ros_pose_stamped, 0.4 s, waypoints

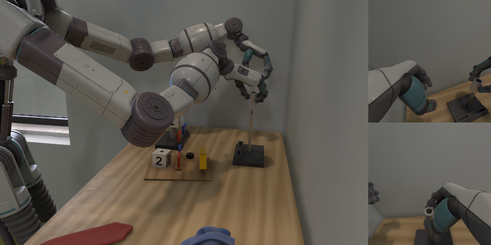R 835 76 260, 36 46 -81, 80 -60 1, 23, tips 22 37 152, 34 81 154, 9 80 154. L 915 254 309, -14 -34 -93, -92 38 0, 41, tips 21 -28 153, 30 -88 154, 6 -89 154. Base. Camera 337 -1180 549, 17 94 -29, 98 -18 0
right_pose: {position: {x: 0.8349, y: 0.0758, z: 0.2602}, orientation: {x: -0.851, y: -0.425, z: -0.277, w: 0.135}}
right_gripper: {position: 0.0226}
right_thumb: {thumb_x: 0.0216, thumb_y: 0.0375, thumb_z: 0.1525}
right_index: {index_x: 0.0340, index_y: 0.0810, index_z: 0.1540}
right_middle: {middle_x: 0.0085, middle_y: 0.0799, middle_z: 0.1540}
left_pose: {position: {x: 0.9149, y: 0.2541, z: 0.3089}, orientation: {x: 0.546, y: -0.816, z: 0.106, w: 0.157}}
left_gripper: {position: 0.0406}
left_thumb: {thumb_x: 0.0215, thumb_y: -0.0277, thumb_z: 0.1530}
left_index: {index_x: 0.0296, index_y: -0.0885, index_z: 0.1545}
left_middle: {middle_x: 0.0060, middle_y: -0.0889, middle_z: 0.1545}
base: {forward: 0.0000, left: 0.0000, turn_left: 0.000}

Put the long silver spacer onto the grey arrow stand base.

right_pose: {position: {x: 0.8327, y: 0.0789, z: 0.1257}, orientation: {x: -0.862, y: -0.426, z: -0.252, w: 0.111}}
right_gripper: {position: 0.0082}
right_thumb: {thumb_x: 0.0226, thumb_y: 0.0446, thumb_z: 0.1515}
right_index: {index_x: 0.0333, index_y: 0.0775, index_z: 0.1532}
right_middle: {middle_x: 0.0095, middle_y: 0.0760, middle_z: 0.1529}
left_pose: {position: {x: 0.9151, y: 0.2543, z: 0.3089}, orientation: {x: 0.546, y: -0.816, z: 0.106, w: 0.157}}
left_gripper: {position: 0.0407}
left_thumb: {thumb_x: 0.0216, thumb_y: -0.0278, thumb_z: 0.1532}
base: {forward: 0.0001, left: 0.0000, turn_left: 0.000}
